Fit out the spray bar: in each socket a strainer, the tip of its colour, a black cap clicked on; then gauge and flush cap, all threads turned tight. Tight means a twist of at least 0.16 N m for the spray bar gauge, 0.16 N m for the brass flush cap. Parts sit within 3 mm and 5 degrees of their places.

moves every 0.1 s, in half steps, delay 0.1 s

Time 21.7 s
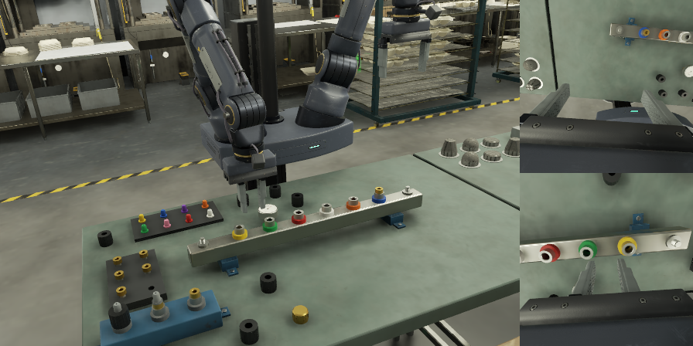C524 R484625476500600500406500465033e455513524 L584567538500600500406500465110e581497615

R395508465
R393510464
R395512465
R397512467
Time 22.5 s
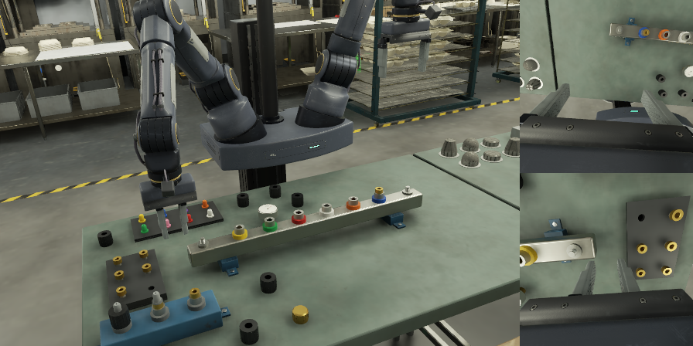C524 R438631460500600500406500465033e436521520 L584567538500600500406500465110e581497615

R431528477
R447528482
R465526490
R480524496
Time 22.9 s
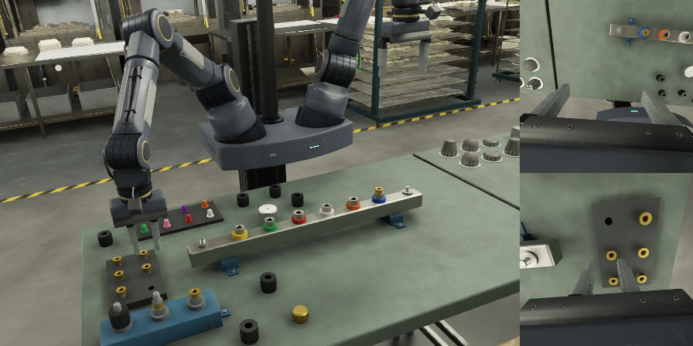C524 R424637455500600501406500465033e430528516 L583567538500600500406500465110e581497615

R494516499
hold
hold
hold
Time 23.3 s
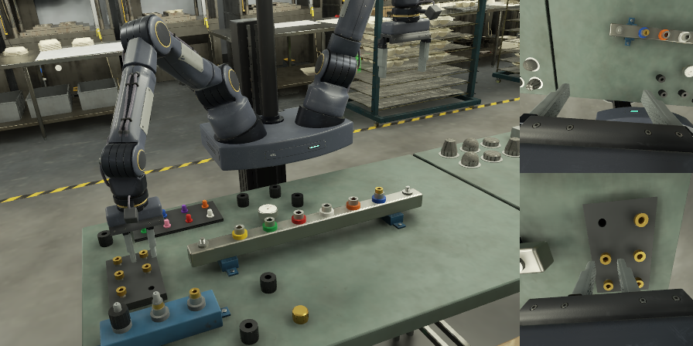C524 R423640455500600500406500465033e429531515 L584567538500600500406500465110e581497615

R500498502
R500500502
R499512504
R501524504
R501532504
R502530502498498500500
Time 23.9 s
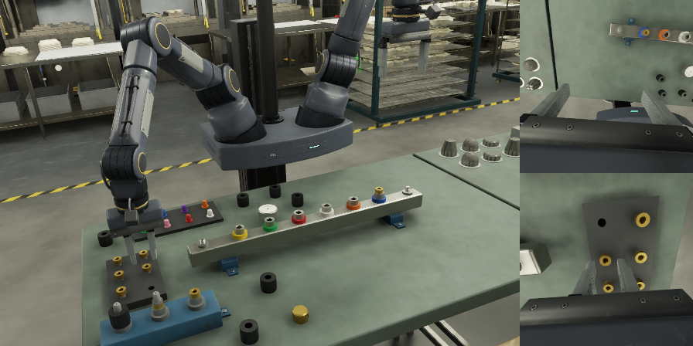C524 R423643455500600500406500465033e429533514 L584567538500600500406500465110e581497615

R500524502
R499514504
R500506502
hold
